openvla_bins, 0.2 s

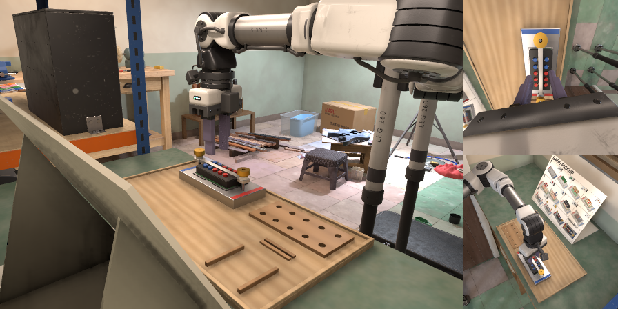R -30 -17 724, -1 95 32, 61 -25 75, 33. Camera 316, 1 -95 -32

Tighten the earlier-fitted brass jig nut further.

122 126 134 128 58 106 76
